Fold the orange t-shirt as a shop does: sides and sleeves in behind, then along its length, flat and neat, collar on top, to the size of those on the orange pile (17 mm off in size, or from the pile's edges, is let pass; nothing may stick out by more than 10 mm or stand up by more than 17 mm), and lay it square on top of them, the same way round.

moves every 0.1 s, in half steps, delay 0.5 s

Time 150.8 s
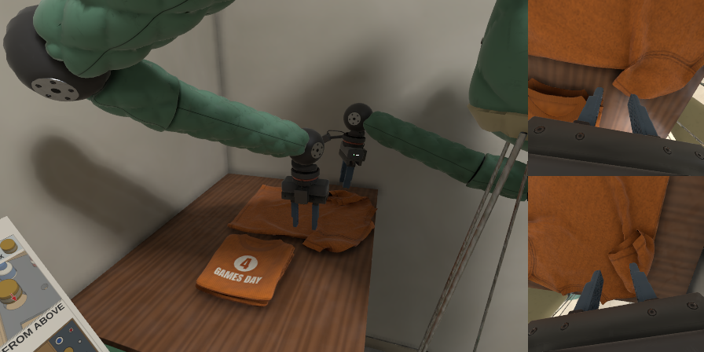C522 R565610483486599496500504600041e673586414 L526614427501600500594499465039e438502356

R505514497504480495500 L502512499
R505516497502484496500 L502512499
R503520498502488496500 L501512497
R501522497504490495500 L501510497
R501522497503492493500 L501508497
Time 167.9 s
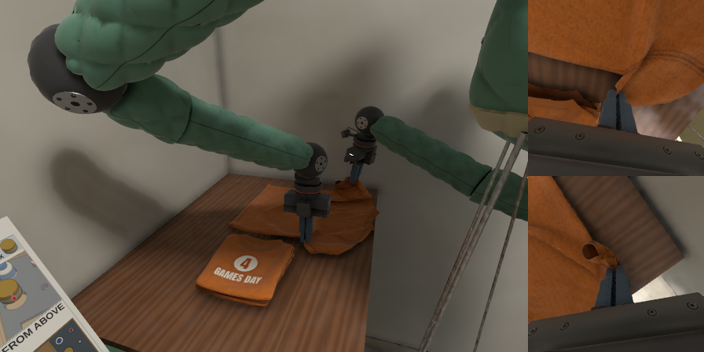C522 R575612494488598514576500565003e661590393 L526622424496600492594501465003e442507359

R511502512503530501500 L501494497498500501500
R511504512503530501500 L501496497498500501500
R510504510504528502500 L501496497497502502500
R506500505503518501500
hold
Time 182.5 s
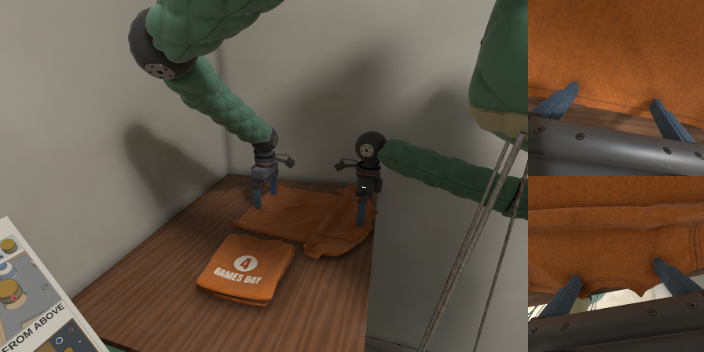C522 R573625461495600501535500594110e678588387 L501626491500600499455499411110e461499394

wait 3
R499500498 L501498497
L501500497
R501500497
R501500497 L499500498
R501500497 L498500497
R499500498 L499500496
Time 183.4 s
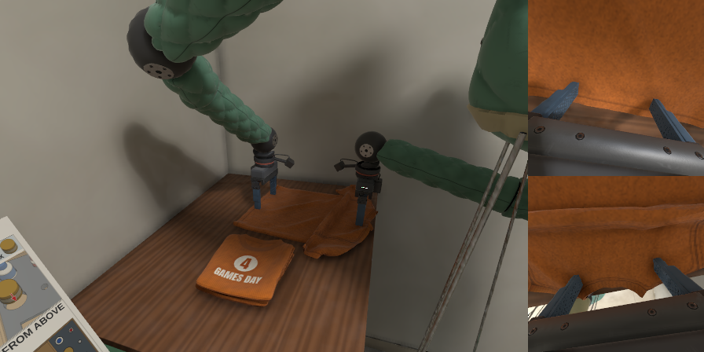C522 R573626461495600501535500594110e678588387 L500626491500600499455499411110e461499394

R499500498 L501500497
R501500497 L501500497
R501500497 L501500497
R501500497 L501500497
R499500498 L498500497
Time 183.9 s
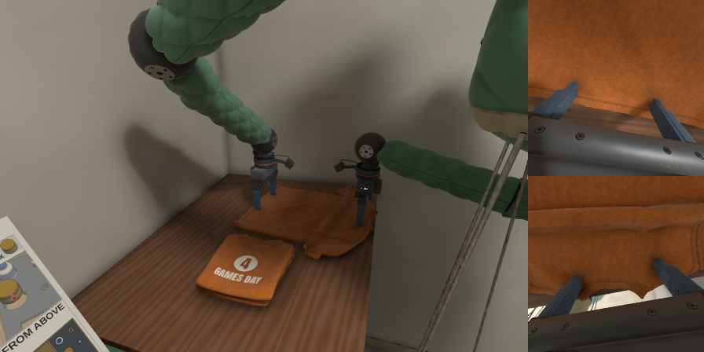C522 R573626461495600501535500594110e678588387 L500626491500600499455499411110e461500394

R499500498 L492500498502498499500
R501500497 L487500499
R501500497 L487500499500498500500
R501500497 L490500500500498500500
R499500498 L490500500500496500500
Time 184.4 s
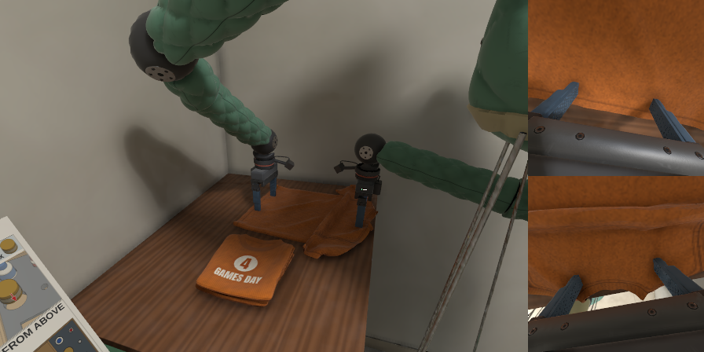C522 R573627461495600501535500594110e678588387 L500627491500600499455499411110e461500394

R499500498 L487500499
R501500497 L487500499500498500500
R501500497 L487500499500498500500
L487500499500496500500
L486500500
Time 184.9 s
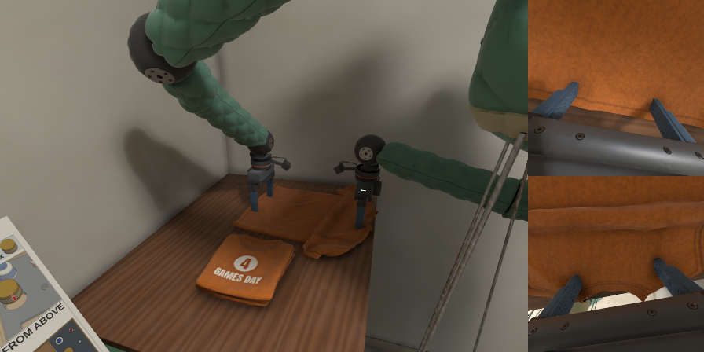C522 R573628461495600501535500594110e678588387 L497628491500600500457500410110e461501393

L486500500500498500500
L487498499501496502500
L487498499
L486500500500498500500
L486498500500498500500
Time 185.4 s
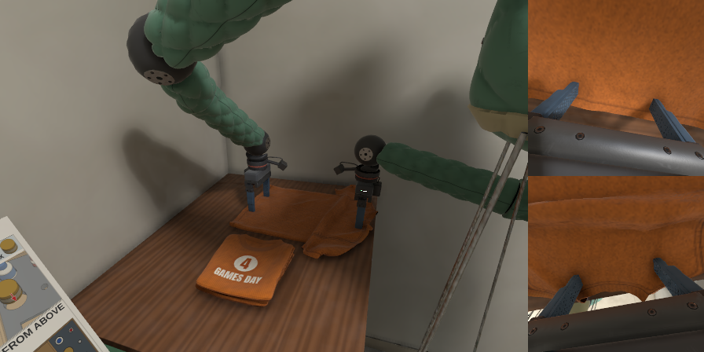C522 R573628461495600502535500594110e678588387 L495628491500600500459500409110e461502392

L487498499500496500500
L486500500
L486498500501498502500
L486498497501496502500
L489500498
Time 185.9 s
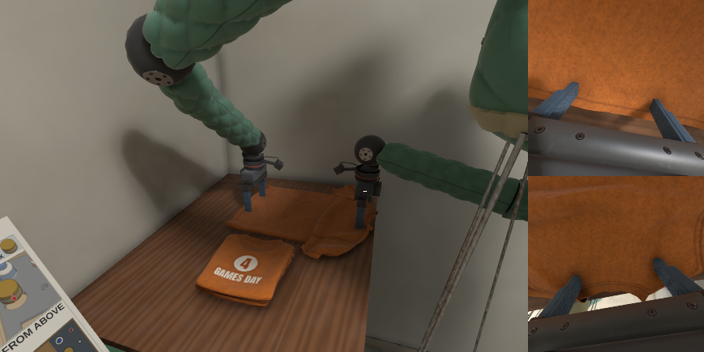C522 R573628461495600502535500594110e678588387 L491628492500600500462500408110e460502392

hold
hold
L498498497
R501502497
hold
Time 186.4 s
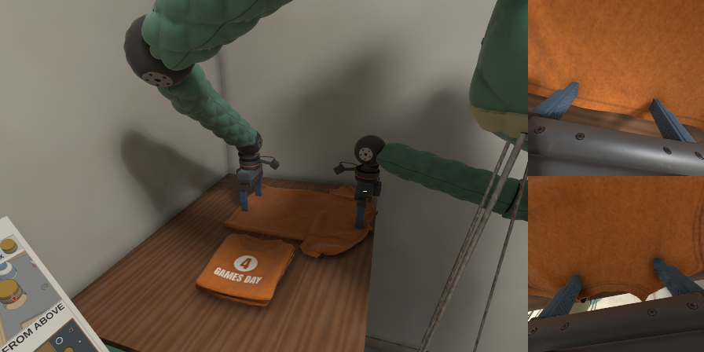C522 R573628461495600502535500594110e678588387 L488628493500600500464500407110e460502391

R501500497
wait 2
L499498498
R502500496500498500500
R502500496500496500500 L499500498
R502500496500496500500 L497500499
R502500496500496500500 L497498499500502500500
R504500495500496500500
R504500495500496500500 L497500499
R504502495500496500500
R504500495500496500500 L498498501
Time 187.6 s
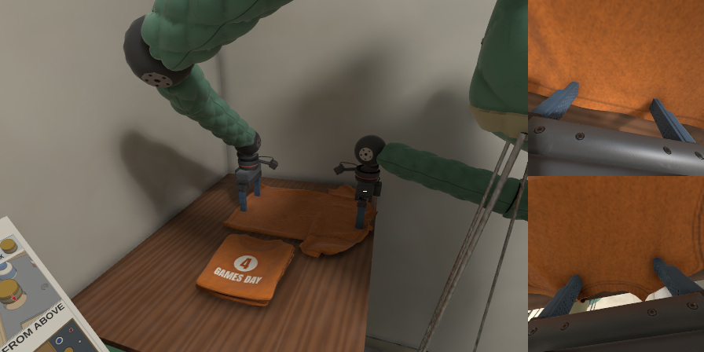C522 R573628461495600502534500594110e678588387 L487628493500600500465500406110e460502391

R505500497500496500500
R505502497500496500500
R504500495500496500500 L497498499
R504500495500496500500 L497500499
R505502497500496500500 L497500499501502502500
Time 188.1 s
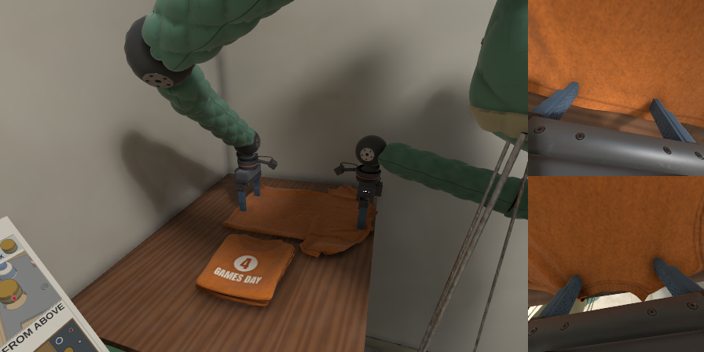C522 R573628460495600502531500595110e680588388 L487628493501600500464500407110e460503391

R505502497500496500500 L497498499
R504500495499496498500
hold
R502502496 L500498500
hold
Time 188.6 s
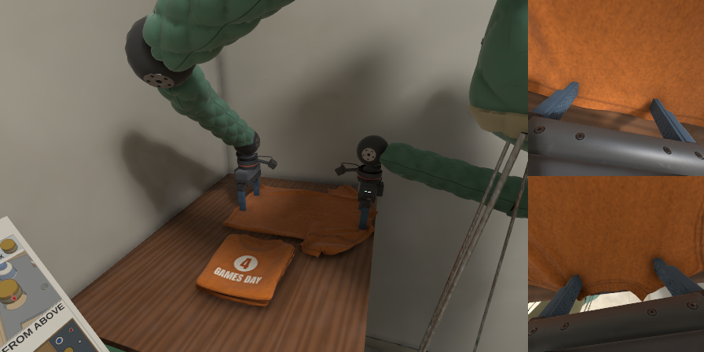C522 R574628460495600501527500596110e682587389 L486628494501600500464500407110e460503391

hold
R502500496500500500500
L499500498
hold
hold
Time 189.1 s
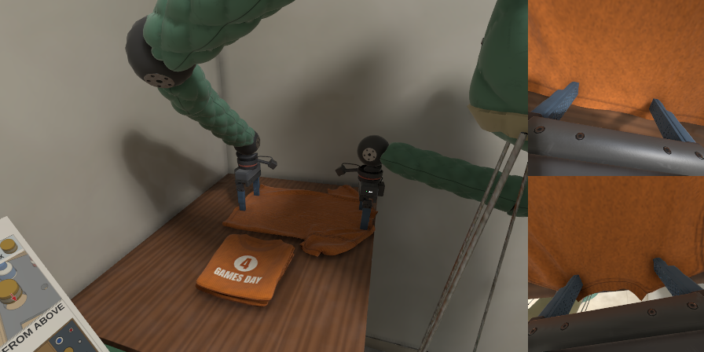C522 R575628460495600501525500597110e682587390 L486628494500600500463500407110e460503392

hold
R501484497 L499482498
R501466497 L499464498
R501458497 L499456498
R500458500501502502494 L502458499500500500492
R502470511502512503500 L507470507
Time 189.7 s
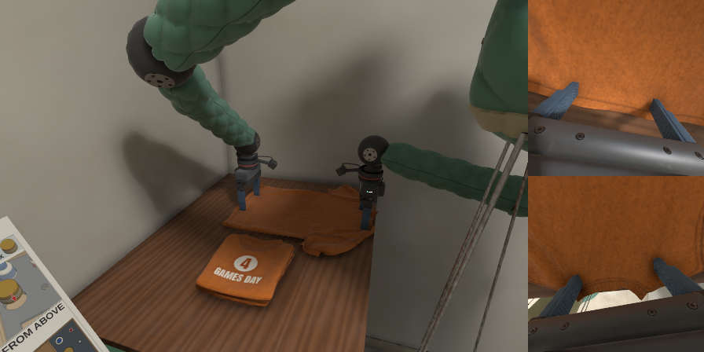C522 R575628459495600501525500597110e683587390 L486628494500600500463500407110e461503392

R501480523503524505492 L514482520500500500485e523498526
R501488530505530507500 L515490526e529506528
R501488533507530507494 L514488527500500500492e529508528
R503488532506530505500 L513490523
R503488529506530505494 L514488524502498499492
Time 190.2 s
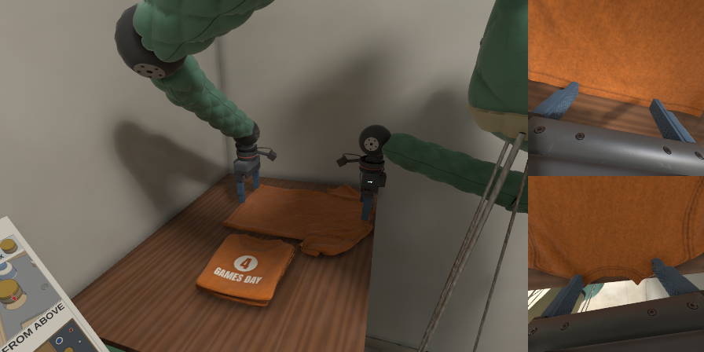C522 R575621460495600501525500597105e682587390 L486621494500600500463500407110e457498390

R503488529507530507500 L513490523
R500488529506530508493 L513490523500500500492
R501486530506530505500 L515490526500500500500
R503486532506530505494 L513488525500500500492
R501488530506530505500 L513490523
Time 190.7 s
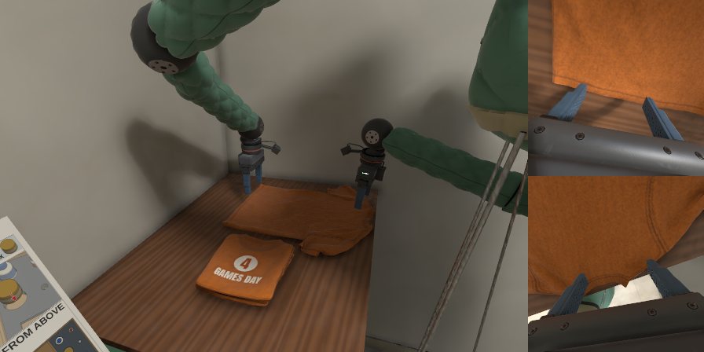C522 R575617469490599508552498586085e677588386 L490617502500600500463500407079e462497396

R501488530506530508494 L514490524501498502492
R501486530507530507500 L514490524
R501486530506530505497 L513490523500500500497
R503494529508526504500 L510496518
R504502531509522503496 L505504511500500500497
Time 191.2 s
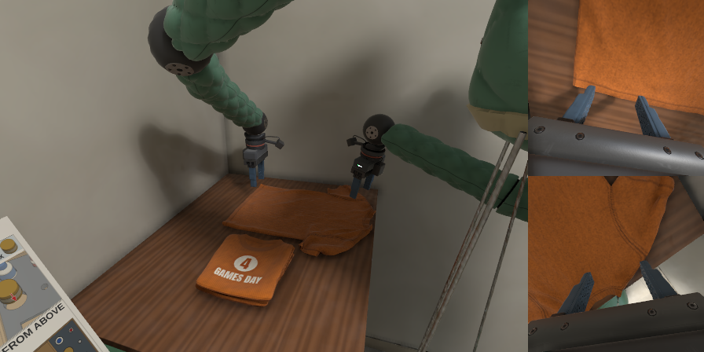C522 R576614478487598517574498567072e670589380 L494615509500600500464500407063e467498401

R504506531508520502500 L507508510e535516522
R507504532508518502497 L505508511498500501497
R507504532509520503500 L505506511
R504504531509520503497 L507508510500500500497
R504504531508520502500 L504508509
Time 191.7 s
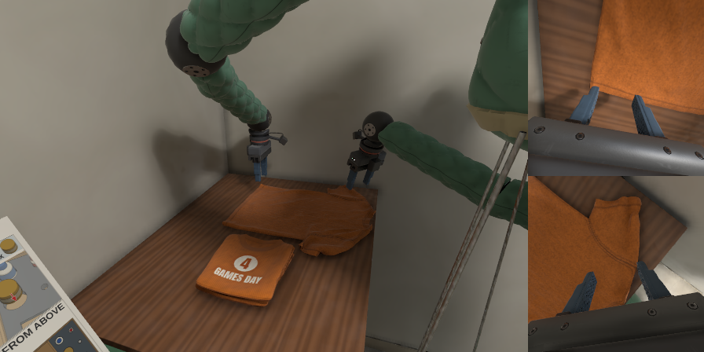C522 R577612487487596526589500545059e661590377 L497615516500600500464500407049e473499406

R506504530508520502496 L504506509498500501497
R504504531509520503500 L505506511
R504504531509518503497 L507508510498500501496
R507504532508518502500 L506508508
R506504530508518502500 L507506510
